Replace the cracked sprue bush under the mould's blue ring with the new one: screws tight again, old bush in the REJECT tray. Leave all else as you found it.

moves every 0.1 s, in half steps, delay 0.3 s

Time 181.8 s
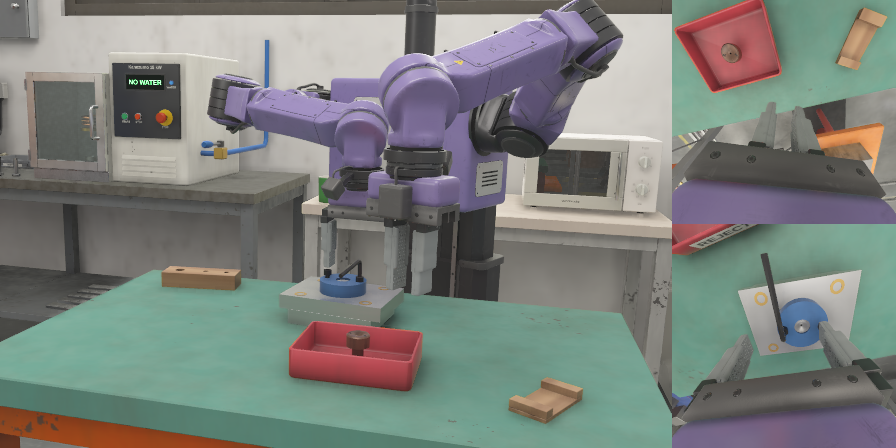C510 R511568519502600503406500535094e452503578 L521554443500600500577500436024e583479496

R500500500500500500460
R500500500500500500485
hold
hold
hold
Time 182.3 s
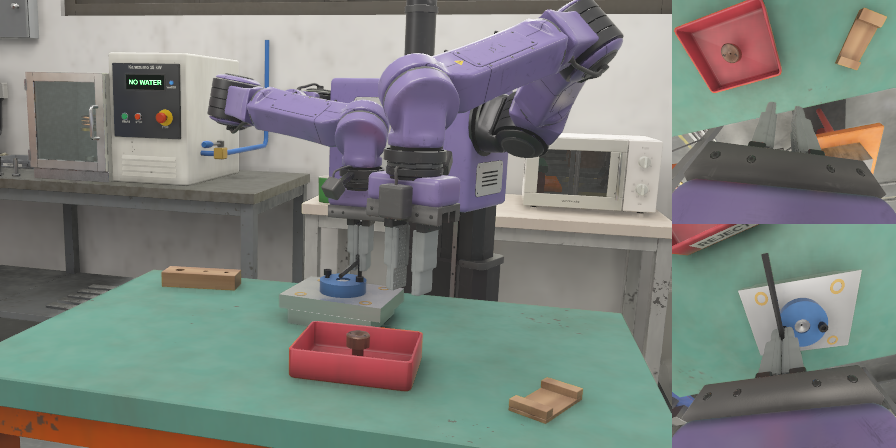C510 R511568519502600503406500535005e452503578 L521554443500600500577500436024e583479496

hold
R499500502499520502500
R499500502499544502500
R499502502499576504500e503474503
R500502500499598504500
R500502500499614504500
R499502502497616503500e514454502
R499504502497602503500
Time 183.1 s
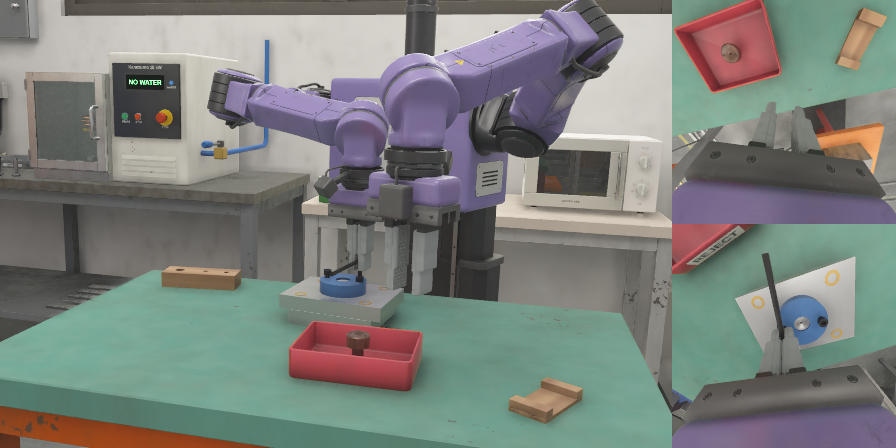C510 R511568519501600502420500560005e453499578 L521554443500600500577500436024e583479496

R499504502499580502500
R499504502500550500500
hold
R500504500501512498500
hold
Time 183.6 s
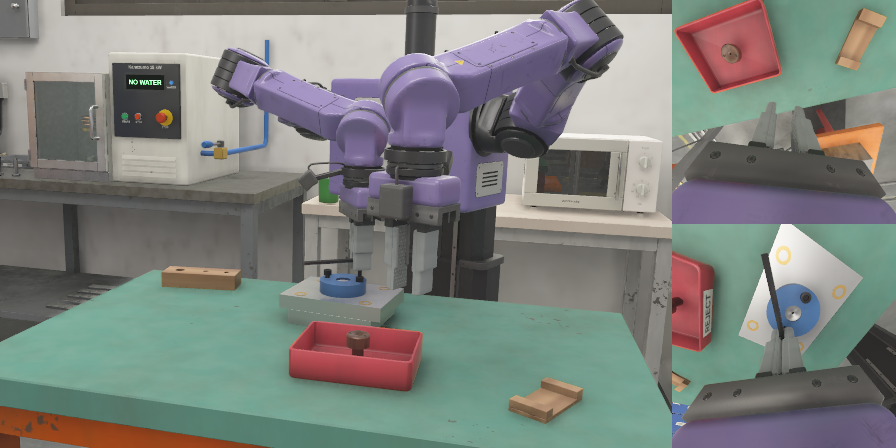C510 R511568519500600499480501598005e455491579 L522554443500600500577500436024e583479496

hold
hold
R500496500501490498500
R497488500501478498500
R488472505501478498500e482498511
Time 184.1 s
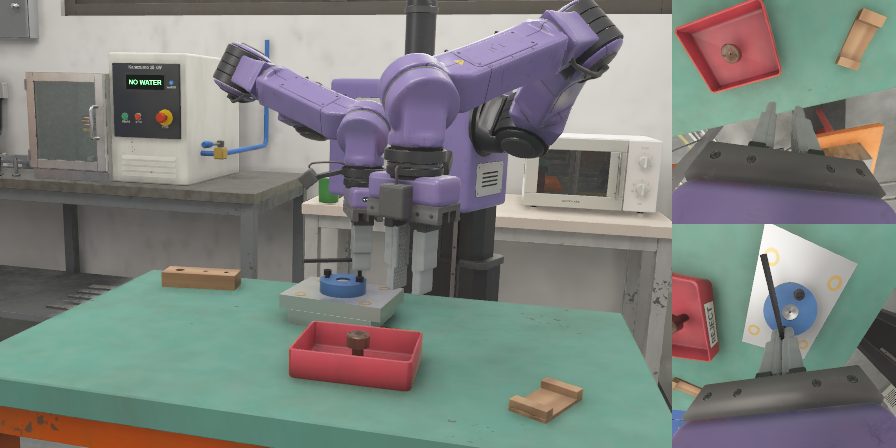C510 R511568519500600500487500599005e456490579 L521554443500600500577500436024e583479496

R474460512e472490521
R448464524500492500500
R426476531
R434500528500496500500
R456516518
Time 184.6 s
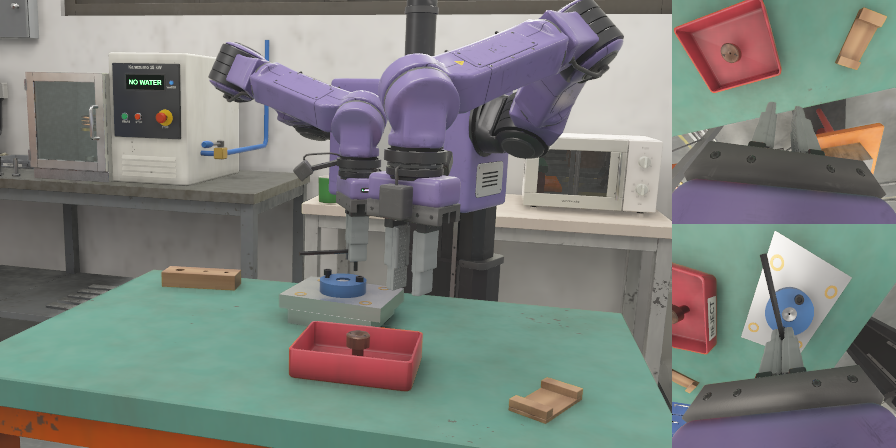C510 R507562521500600500476500597005e452489582 L521554443500600500577500436024e583479496

R482518508
hold
hold
hold
R499500502
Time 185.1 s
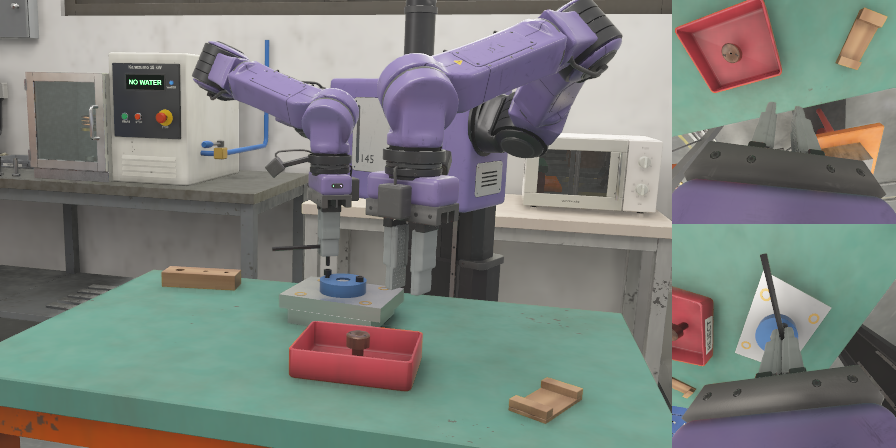C510 R498564524500600500474500597005e445489587 L521554443500600500577500436024e583479496

hold
R500504500
R500508500
R500512500
R500514500
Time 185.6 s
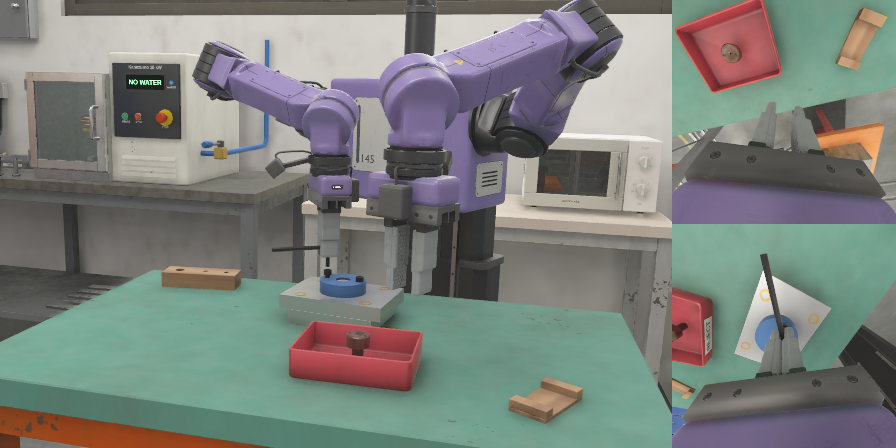C510 R498564524500600500474500597005e445489587 L521554443500600500577500436024e583479496

R500512500
hold
hold
hold
R500500500500536500500e503494500
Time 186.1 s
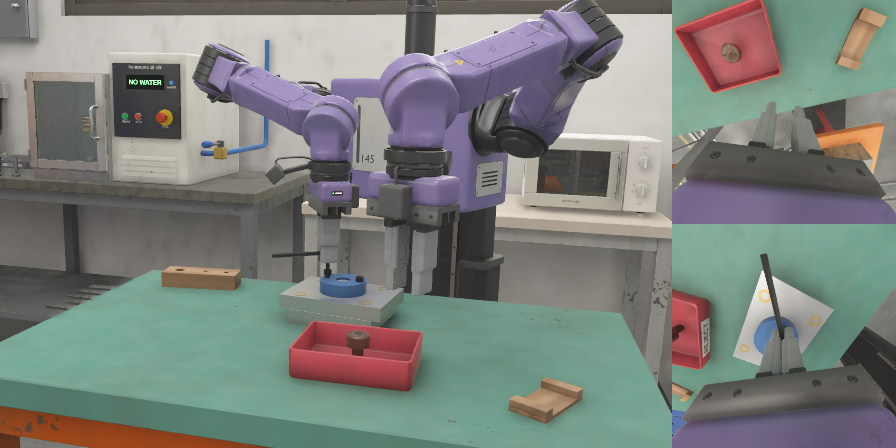C510 R498566524500600500475500597005e445490586 L521554443500600500577500436024e583479496

R499502502500570500500
R499502502500596500500
R499502502502598501500e521462500
R499500502502572501500
R499502502502540501540
R499502502500518500540
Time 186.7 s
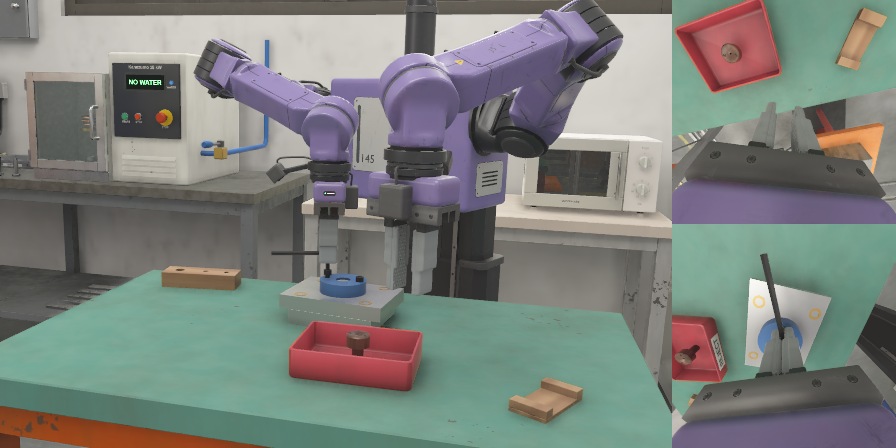C510 R498566524501600500514500599005e447485586 L521554443500600500577500436024e583479496

R500500500500508500540
R500498500500504500540
R500498500500502500540
R500500500500500500511
hold
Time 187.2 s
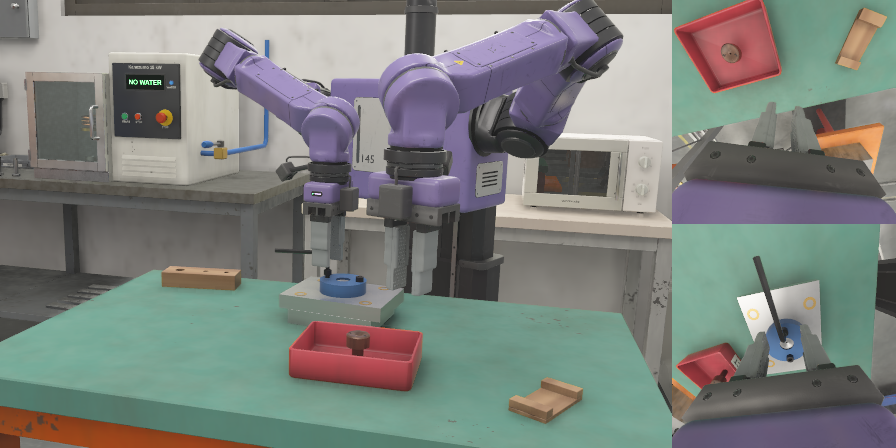C510 R498567525500600500539500592068e449483586 L521554443500600500577500436024e583479496

hold
hold
hold
R465498523500496500500
R433498551500492500500e442496556
R430498603500488500500e422486588
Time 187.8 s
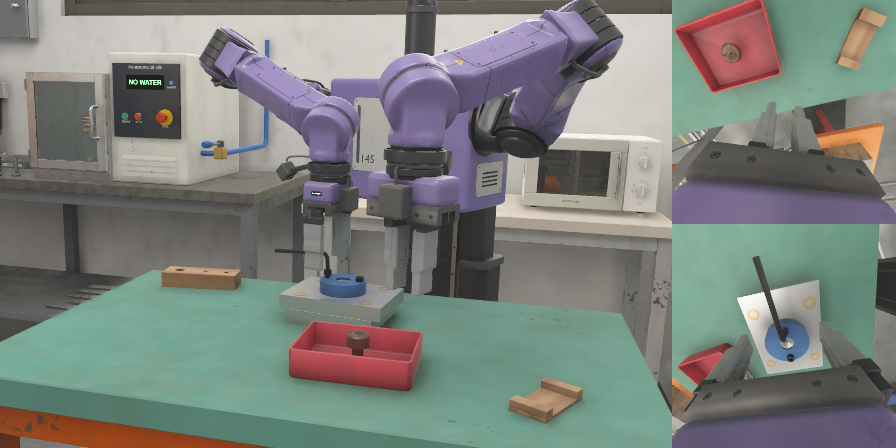C510 R498567524500600500540500592094e448483586 L521554443500600500577500436024e583479496

R464500640500484500500e429480595
R543500637500482500500e474470552
R617500597500480500500e530470486
R659502517502480501500e583484418
R657502442502480501500e609508388
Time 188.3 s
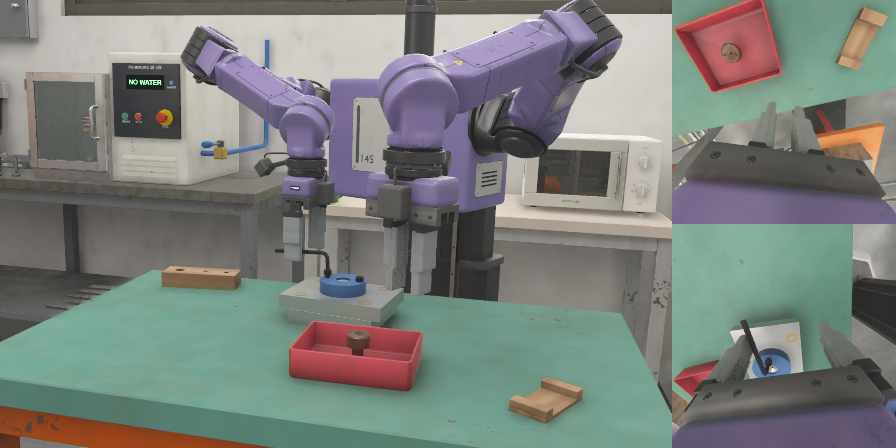C510 R490567544500600499531501595094e436480601 L521554443500600500577500436024e583479496

R595502379503482500500e591538399
R515500353501482498500e551556431
R417500376500482497500e486556483
R344500427498480499500e433540532
R316502509498480499500e392522584
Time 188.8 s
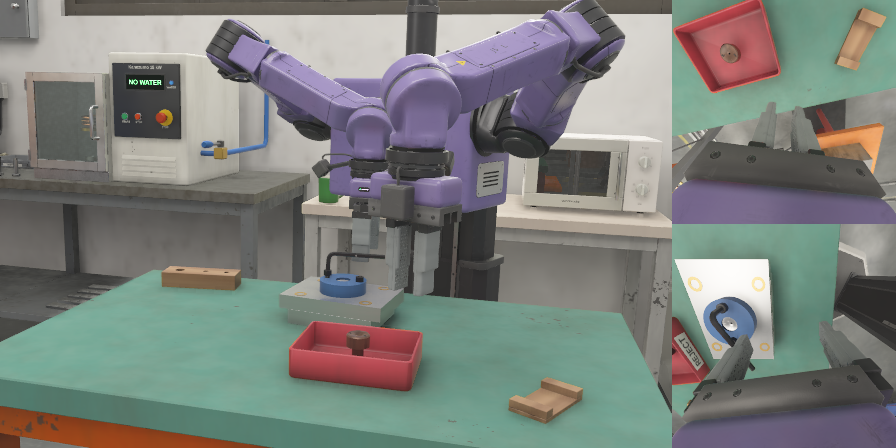C510 R514567534499600501518500598094e453482584 L522555442500600500577500436024e583479496

R338502582498482499500e382504620
R418500635500482500500e404492618
R508500651499482502500e447478586
R603498614500480503500e506472508
R658500556502480501500e560474436
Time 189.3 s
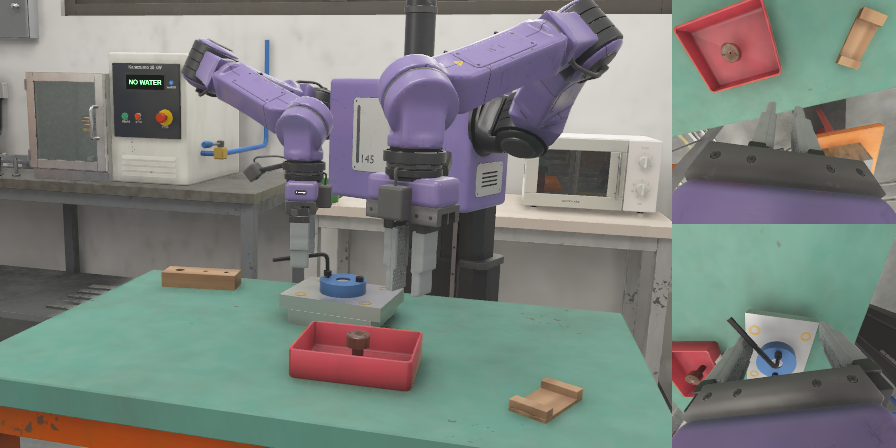C510 R484567536501600500504500600094e434487599 L521555443500600500577500436024e583479496

R659502470503480500500e595492389
R621502401503482500500e600518386
R534502358501482498500e565544418
R445500355500482500500e518556460
R360500402498480499500
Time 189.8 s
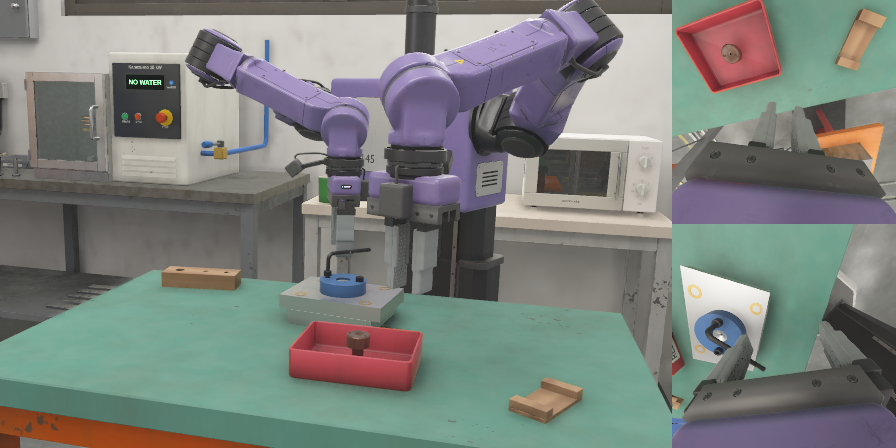C510 R509567543499600500489500599094e444484589 L522554443500600500577500436024e583479496

R317500468498480499500
R332502551498482499500e396514606
R390502616500482500500e402500624
R490500647499482502500e435490597
R577498637499482502500
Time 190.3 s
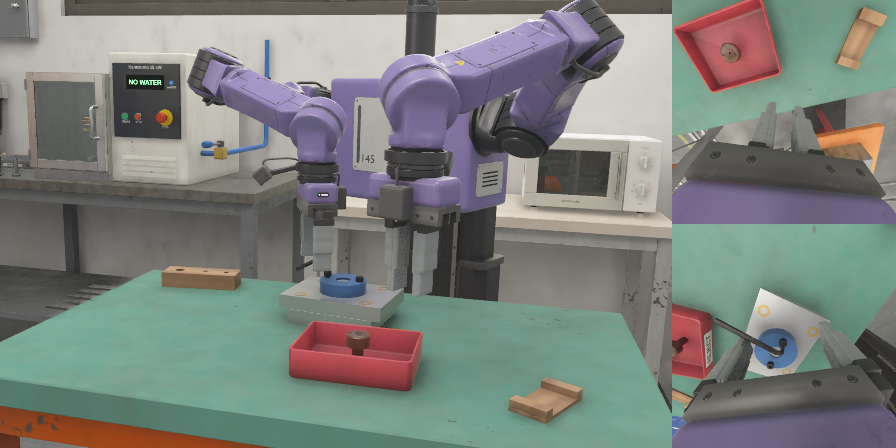C510 R485567527500600500475500597094e437492593 L521555442500600500577500436024e583479496

R644500578502482501500
R665502507503480500500e579480402
R629502423503480500500e593508382
R565502366501480498500e580534400
R467500348500482500500e537550445
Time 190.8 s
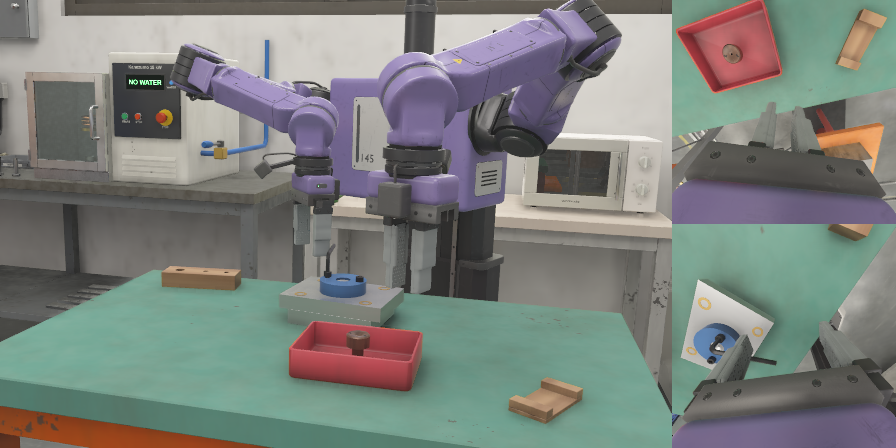C510 R498567548500600499462501592094e435488598 L521554443500600500577500436024e583479496

R386500368498482499500e495550488
R333500436498482499500e446538541
R326500512498482499500e415522588
R378500593500482500500e408506614
R456500644499482502500e423494615
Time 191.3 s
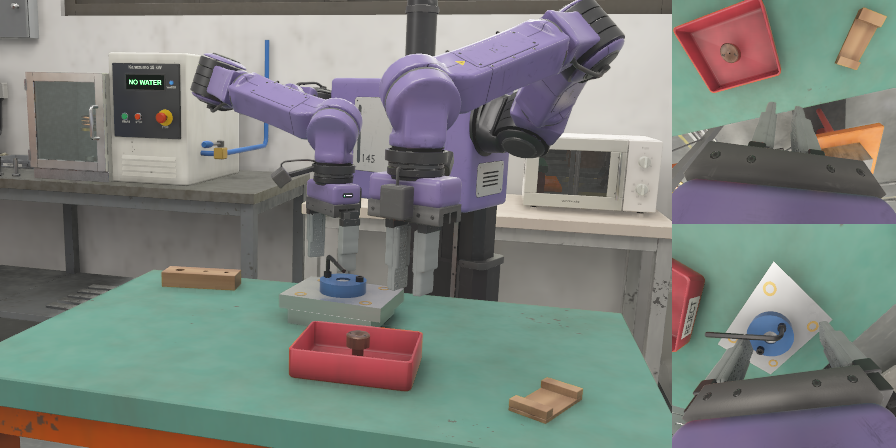C510 R491567523500600500449500586094e441496588 L521555443500600500577500436024e583479496

R554500646499480502500e461484567
R627500613500480500500e506478500
R656500533502480501500e554480425
R647502452503482500500e586494384
R581502374503482500500e589516387
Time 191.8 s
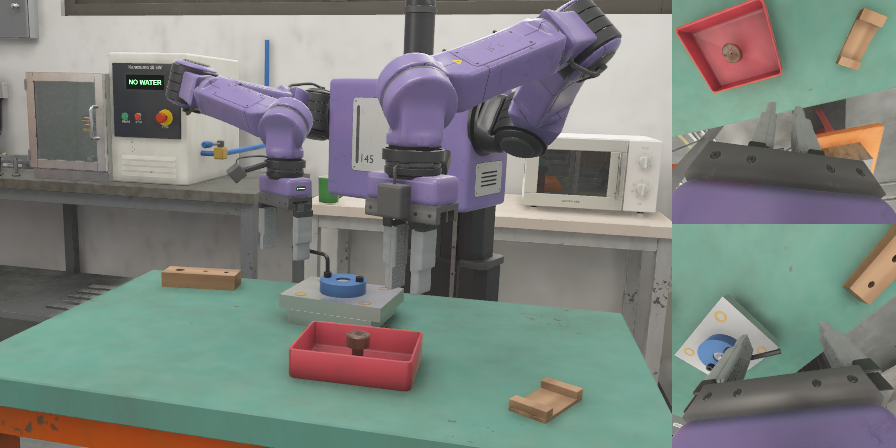C510 R485567546500600499437501578094e428495605 L521554443500600500577500436024e583479496

R507502338501482498500e571536414
R428500357500482500500e527544462
R382500401498484499500e491540498
R382500460498488499500
R408500497497490500500
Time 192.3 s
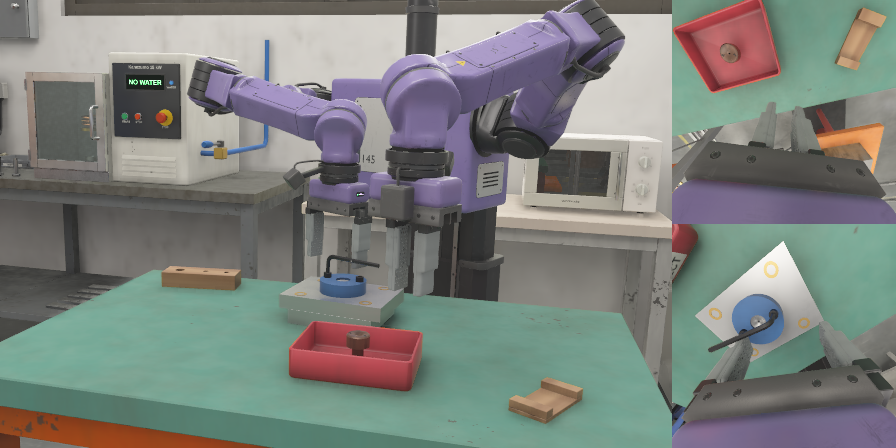C510 R498568525499600501427499569094e443498586 L522555442500600500577500436024e583479496

R449500514
hold
hold
hold
hold
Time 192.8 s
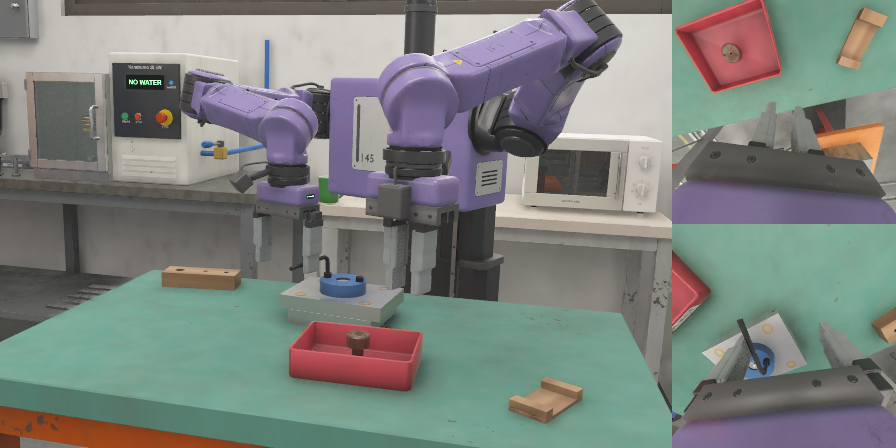C510 R481568521500600500423500563094e436501591 L521554443500600500577500436024e583479496

hold
hold
hold
hold
R514500502501500498500
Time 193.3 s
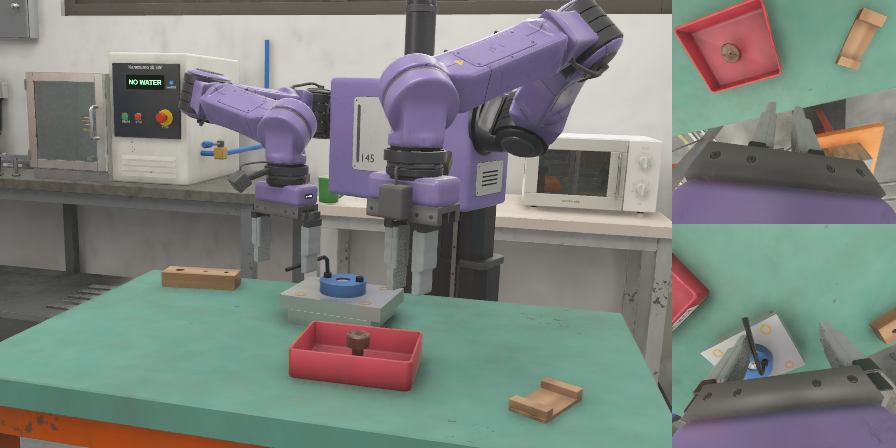C510 R481568521500600500423500563094e436501591 L521554443500600500577500436024e583479496

R532500506503502497500
R563500512
R585498517504504495500e528494474
R584498516e529498472
R565500513504502498500
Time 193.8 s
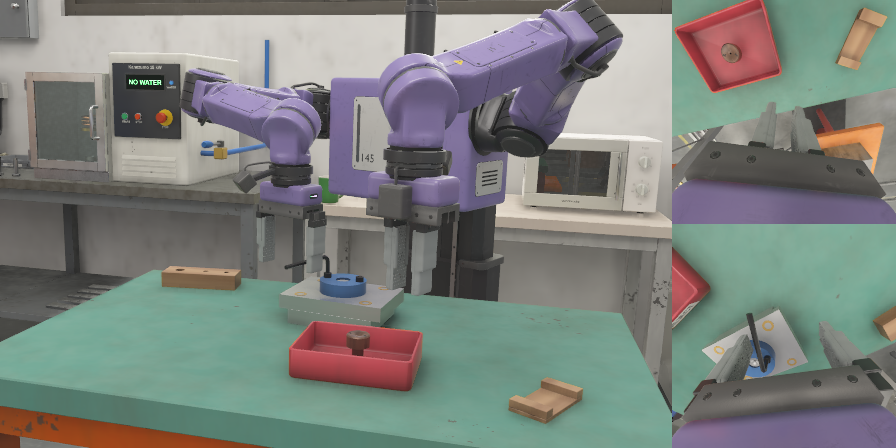C510 R485568522501600501423500564094e438500590 L521554443500600500577500436024e583479496

R536500507
R515500505501502498500
hold
hold
hold
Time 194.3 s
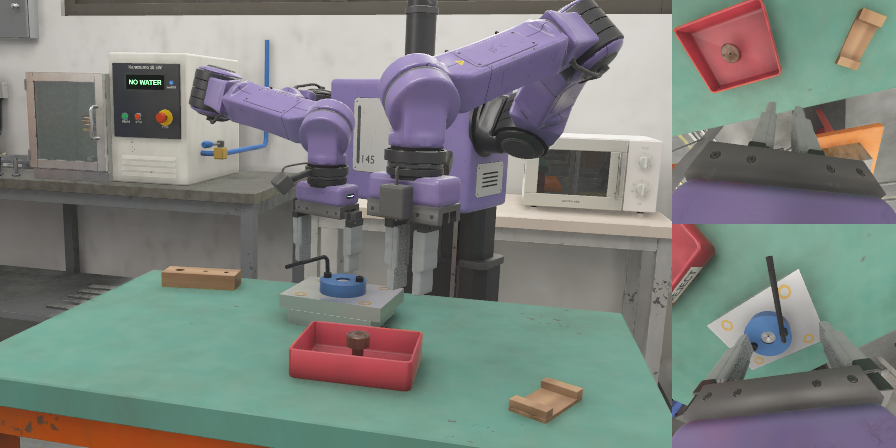C510 R498568524502600503424500565094e442499586 L521554443500600500577500436024e583479496

R500500500500500500460
R500500500500500500460
R500500500500500500460
R500500500500500500460
R500500500500500500460
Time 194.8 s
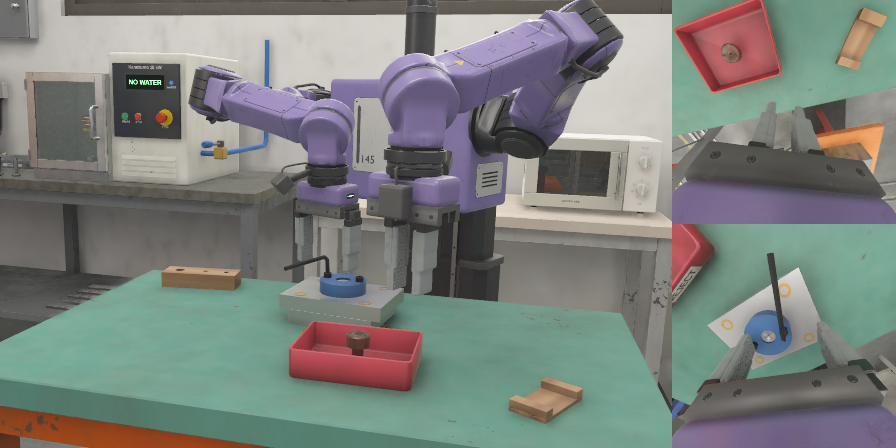C510 R498568524502600503425500566058e442499586 L521554443500600500577500436024e583479496

R500500500500500500482
hold
hold
hold
hold
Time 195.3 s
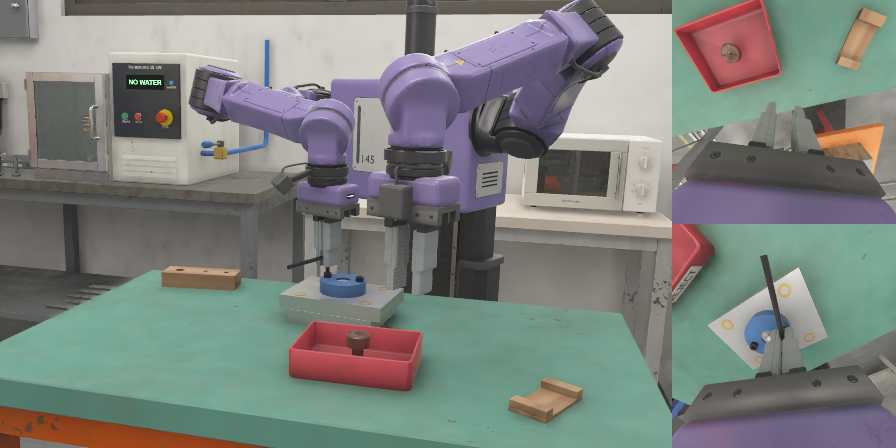C510 R498568524503600503425500566005e442499586 L521554443500600500577500436024e583479496

R500500500500520500500
R500500500500542503500
R500500500499574504500e507470501
R500502500499598504500
R500502500499616504500e516454500
R500502500499618504500
R500504500499602504500e517458501
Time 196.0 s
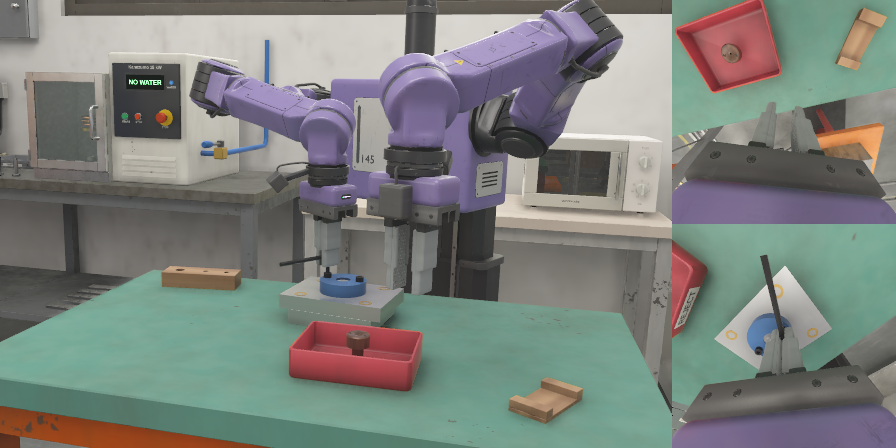C510 R498568524502600502453499588005e443495586 L521554443500600500577500436024e583479496

R500504500497580503500
R499504502499550502500
hold
hold
hold
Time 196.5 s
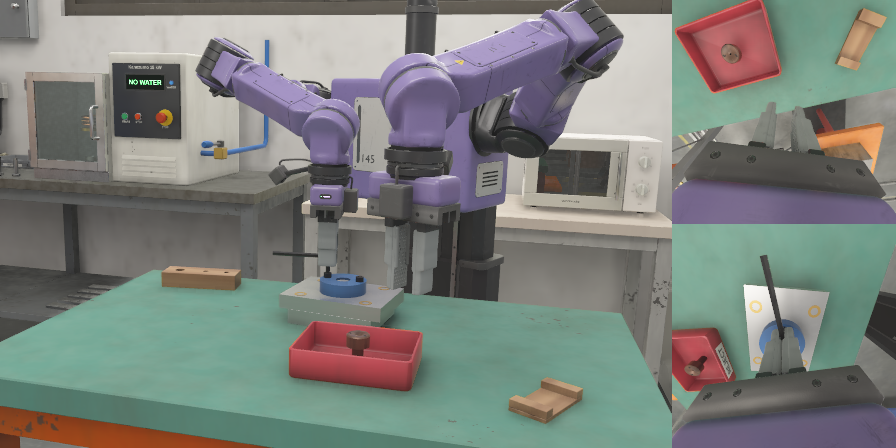C510 R498568524500600500518500598005e447487586 L521554443500600500577500436024e583479496

hold
R500498500500490500500
R500490500500482500500 L497500503
R500474500497490497500e489498509 L496498517503500503500
R498458499494512492500e483488520 L492496540506500508500
R498460499490548484500e474480533 L486492578513500516500
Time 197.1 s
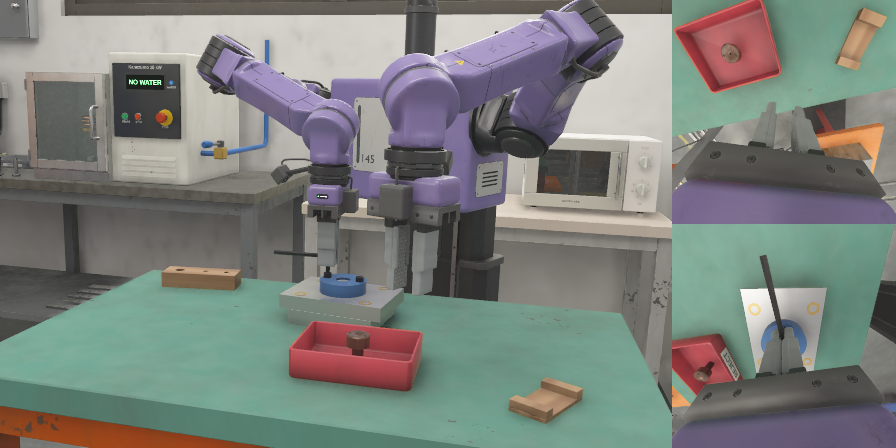C510 R498568524500600500519500598005e447486586 L521555443500600500577500436024e583479496

R497468497487578473500e468476544 L480490612519500521500
R498478499487594466500e463480550 L475486640523500528500e579492509
R497482497490600460500e461484551 L472486653527500531500e583500511
R495484496495600456500e461490551 L471484657527500531500e580508511
R497484495499600452500 L471484657527500531500
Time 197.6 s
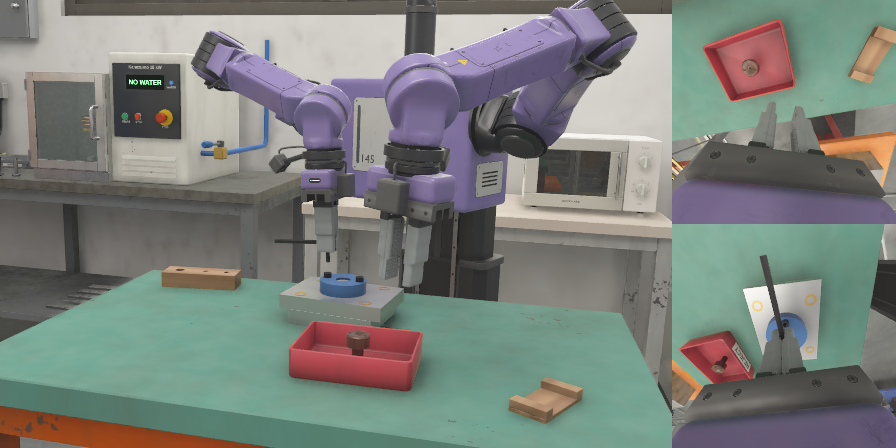C510 R498561524510599492545503589005e441483593 L519553456490599508577512437024e593476498

R494486495503598447500 L471482657528500532500
R494486495507596443500 L473482658528500532500
R493486496512594439500e468506549 L473482658528500532500
R493486496516590438500e468512546 L474482657528500532500
R491486498519588435500e469516545 L474482651527500531500
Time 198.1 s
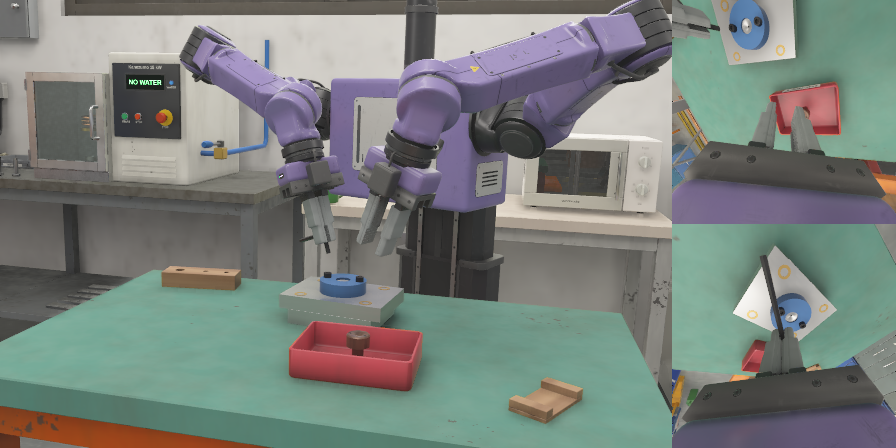C510 R497558523531592475591479536005e434480604 L512550489468591525571541442024e608478500

R491488498523582433500 L476482642526500528500
R491492498522568440500 L481486615522500524500
R491494498518550452500 L487490583517500517500e511522496
R494498498512530471500 L492494546
hold
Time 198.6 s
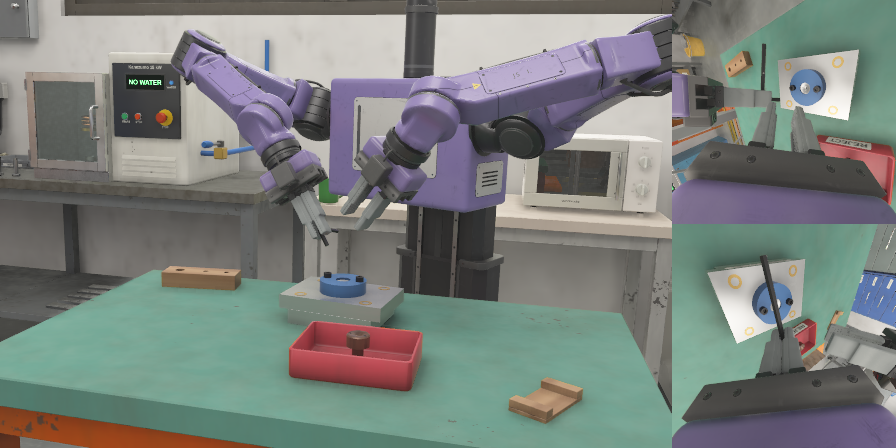C510 R495555522550577460573438472005e428483613 L506547521450576541559565452024e615483501

hold
hold
hold
L492510506
L485518511499500502500
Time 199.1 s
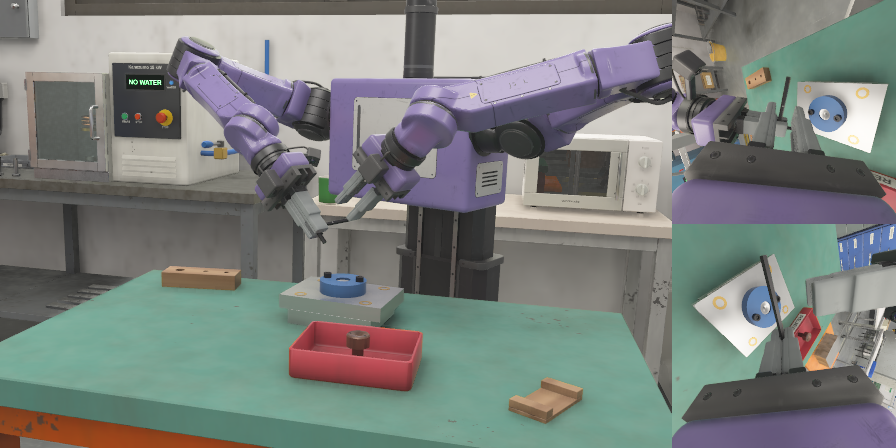C510 R494554522555571456555429455005e426485615 L505546529445571545555571456024e616485501

L477528517
L475532520
L473532522
L477528517
L485518511
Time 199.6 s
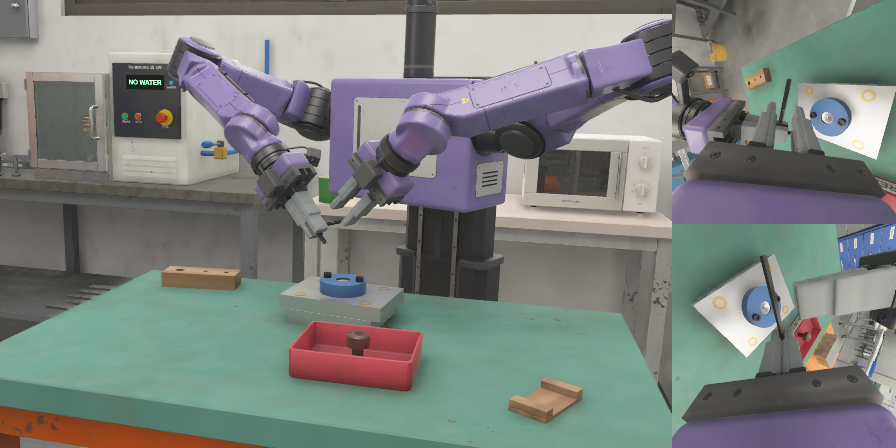C510 R494554522555571456555430455005e426485615 L502550532445571544555571455024e611483499

hold
hold
hold
L500500500500500500476
hold
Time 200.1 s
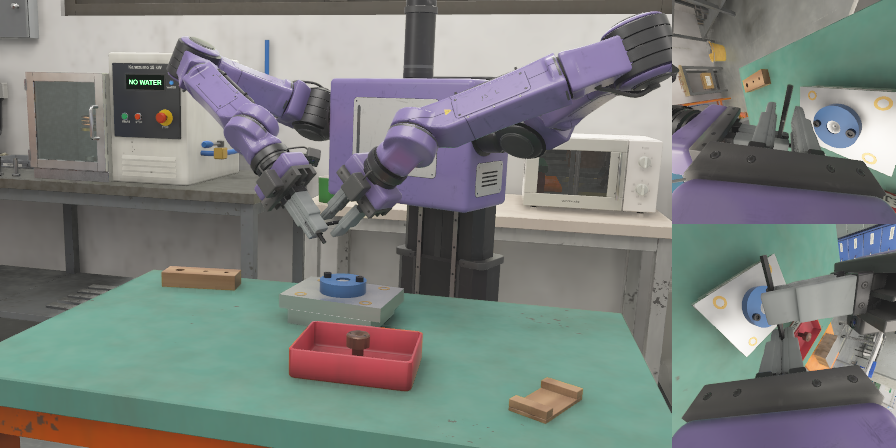C510 R494554522555571456555430455005e426485615 L498553534445571544555571455024e605482498

hold
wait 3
R502500501500500500521
hold
hold
hold
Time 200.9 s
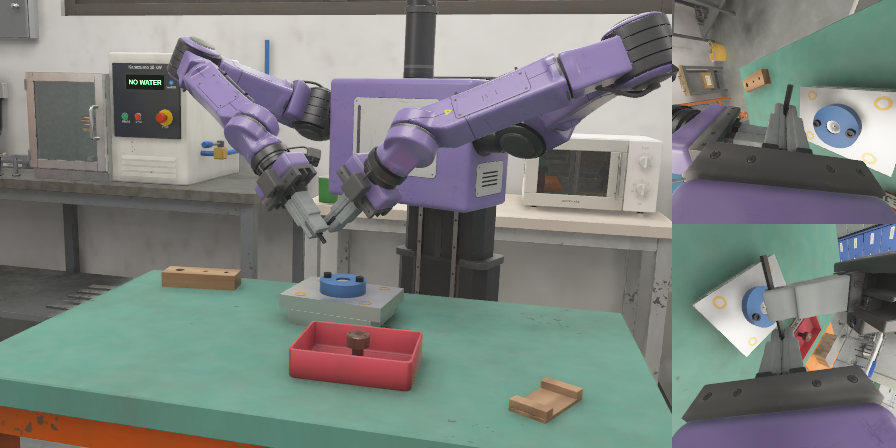C510 R494554522555571455555430455008e426485615 L498553534445571544555571456005e605482498

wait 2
R495494503
R487482510
R471468525503500505500
R448458545511500512500
R434464559522500524500 L505500494495504503500
R424480564531500537500e521438537 L513502482486512507500
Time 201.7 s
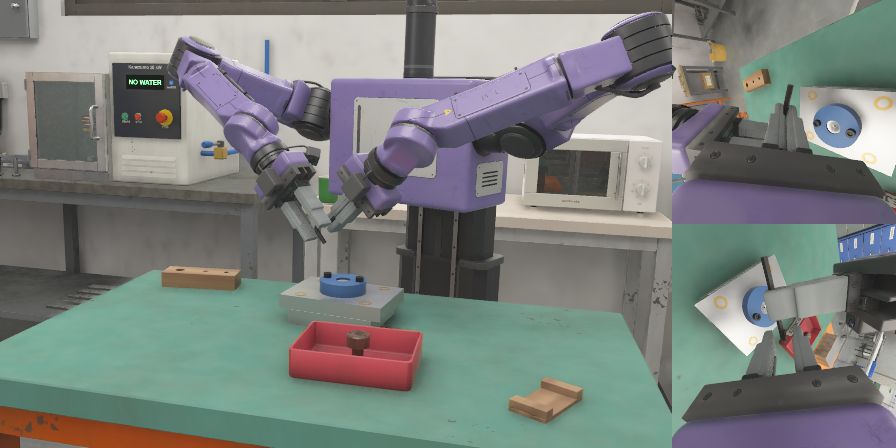C510 R493553523554571455555430455026e426484618 L498553534445571544555571455005e605482498

R424496564539500547500e535430514 L529506457470530511500
R424504564544500553500e544430498 L550510427452552517500
R423506563545500555540 L569514401438572520500
R424504564545502555540 L580518384429588521500
R431502557541502548540 L584518377426596521500
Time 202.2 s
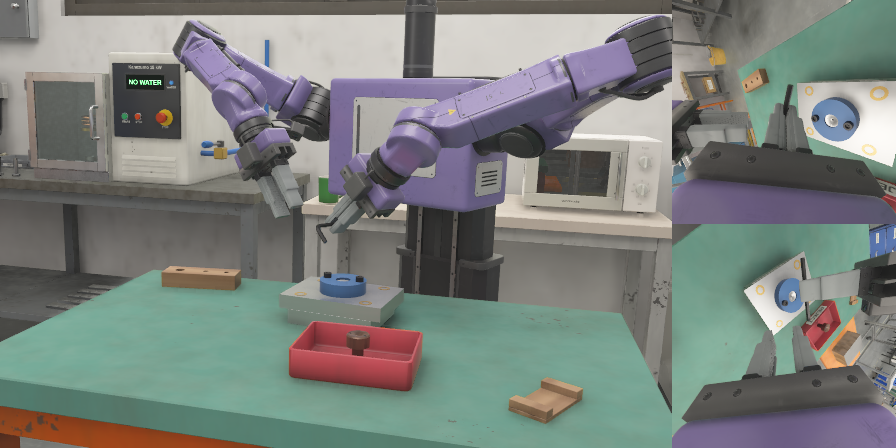C510 R478548535536588470569453445026e430471625 L501554530446573542546567442005e611485498

R445500545531502537528 L587518374428602520500
R463500528520500525500 L587518374430606517500
R480500514 L588520373433608514500
R492500506 L588518373436610511500
L588518373441614507500
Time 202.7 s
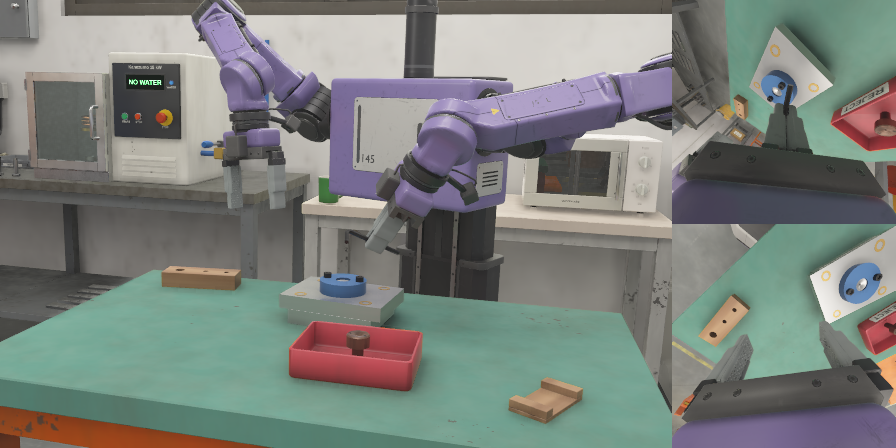C510 R464548547504600496577495437094e440460622 L519557505459585533484529406005e623496501

L588516373446616504500
L588516373449618501500e503514500
L588516373453618499500e501514498
L588516373457620495500
L589516371461622490500
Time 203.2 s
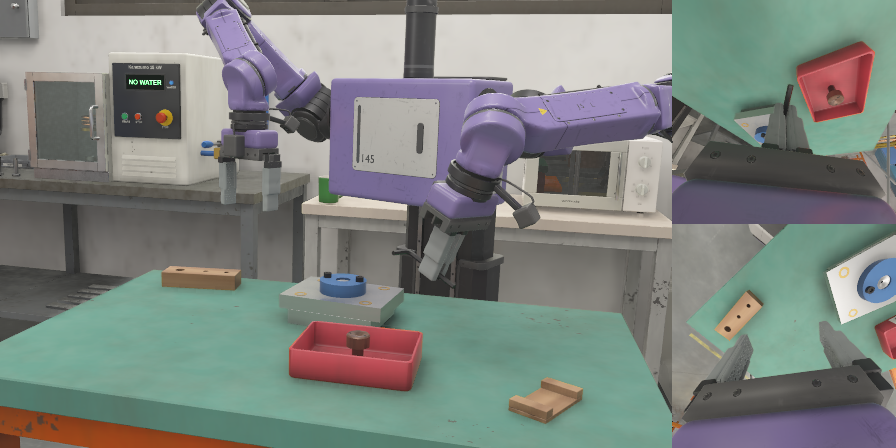C510 R463548548500600499577500437094e441460622 L537561478475595521416489446005e627500503

L588516373465624489500
L580526382472614487500
L566542401478596486500
L548562428483570489500
L529578457491542492500
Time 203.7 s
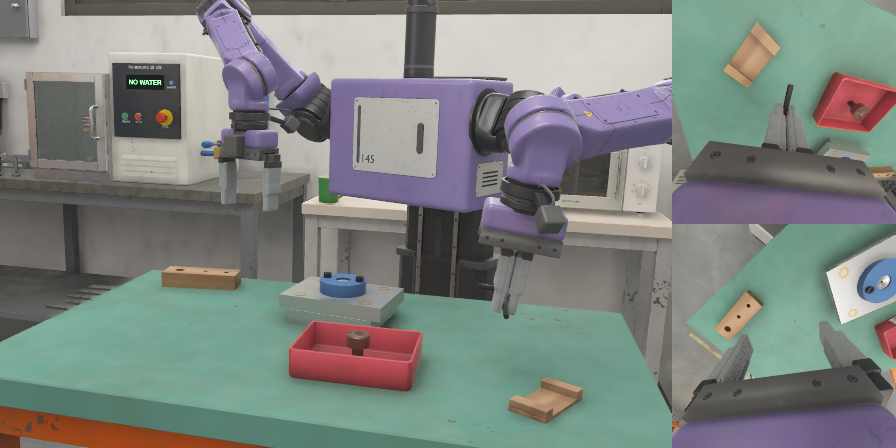C510 R463548548500600499577500437094e441460622 L557565451492599507407490535005e624501501

L513584479495522496500
L504580493
L500566497
L500546500
L500526500
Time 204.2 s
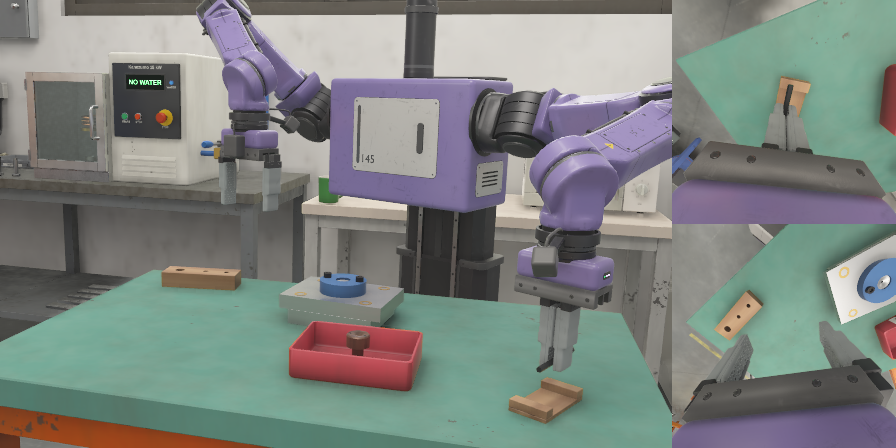C510 R463548548500600499577500437094e441460622 L565579439500600501428500569005e620503498

hold
hold
hold
L500502500500500500521
hold
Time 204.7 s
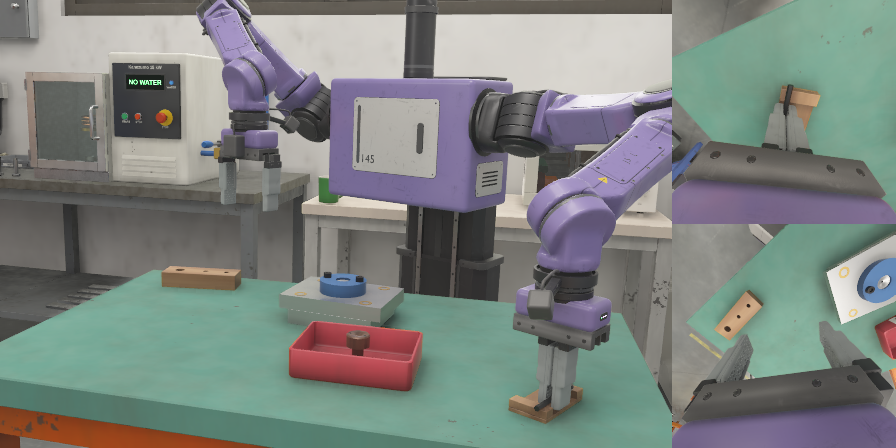C510 R463548548500600499577500437094e441460622 L565587439500600500429500570005e618504497

hold
hold
hold
hold
L499496502
